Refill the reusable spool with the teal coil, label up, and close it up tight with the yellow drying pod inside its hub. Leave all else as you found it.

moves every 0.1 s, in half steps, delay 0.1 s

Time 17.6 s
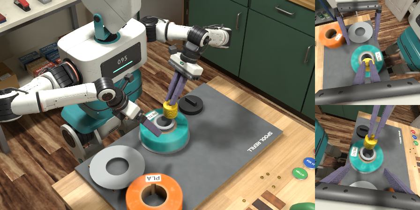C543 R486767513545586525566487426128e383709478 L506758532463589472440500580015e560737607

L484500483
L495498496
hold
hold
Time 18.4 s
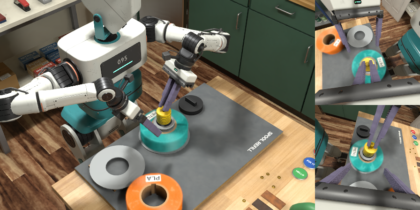C543 R486767513545586525566487426128e383709478 L501760527461588473443500582015e558738602

L499528502
L500536500
L500540500
L500542500
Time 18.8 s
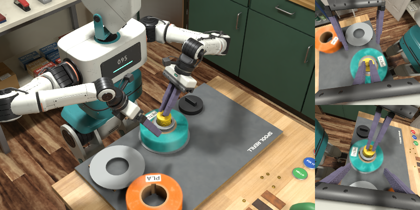C543 R486767513545586525566487426128e383709478 L501766527461588473443500582015e559742603

L500544500
L500540500
L500532500
L500524500500500500510
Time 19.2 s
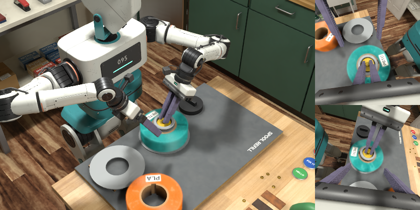C543 R486767513545586525566487426128e383709478 L501776527461588473443500582015e559747605

L500512500500500500505
hold
hold
hold
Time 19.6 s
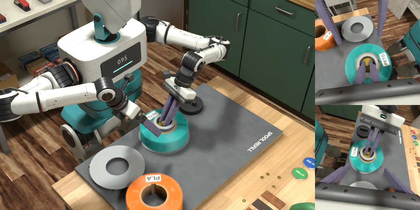C543 R486767513545586525566487426128e383709478 L501779527461588473443500582022e559749606

hold
hold
hold
L508478507
R497500497500500500482 L517458511
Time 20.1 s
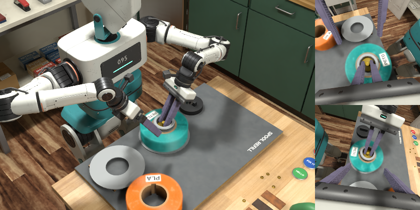C543 R486767513545586525566487426128e383709478 L501779527461588473443500582020e559749606

R484502485499500504500 L513452506501500496500
R465504469498502508500 L500460492504498495540
R442506448497504512500 L479478473507498492540
R424508432495504515500 L462498460508498488540
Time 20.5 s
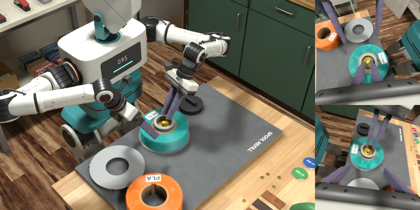C543 R481768508542588523565489425110e377713479 L503769527464590475443500582020e558742601

R416508425495504517500 L452506450508496488540
R416508425492504519500 L452506450508496488540
R416508425492504519500e463524512 L453504453508496488540
R416510425494504519500e465522513 L456506452508496488540
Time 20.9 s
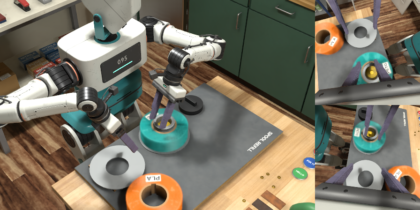C543 R465769494533592519564493424110e369719480 L494770517472594480441500581060e551737589

R414512425494504519500e470526510 L454510451508498488540
R418520426492504519500e474528509 L455516454508498488525
R429542435493504517500e477530508 L462538460505498489500
R444562448496504513500 L470562468504498493500
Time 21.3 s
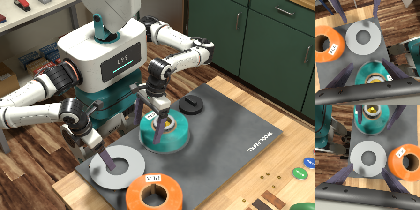C543 R445773476520597514562498422110e360727483 L483773506482598487439500579110e535731572

R467566470497502510500 L483566480501498496500
R487558488 L494556492
R496532499 L500532500500500500500
hold
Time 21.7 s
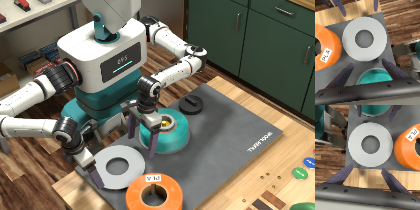C543 R439785470515598512562501421110e358731484 L480785502485598488439500579110e532736570

hold
hold
R500514500 L500514500e503498503
R500530500498500499500 L498528501e505508504
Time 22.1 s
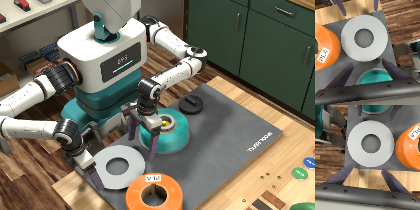C543 R439787470515598512561500421110e358732484 L480787502485598488439500579110e532737570

R500534500 L498532501
R502528501e498510499 L496528499
R508516507 L491518495
R515504513 L484506489
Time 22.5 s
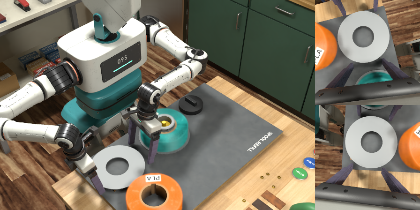C543 R439793471515598511562500421110e357734484 L479793502485598488438500579110e533739570

R519498514 L483500487
R517500513 L485498487
R510500507 L490498493
R510496507 L490494499
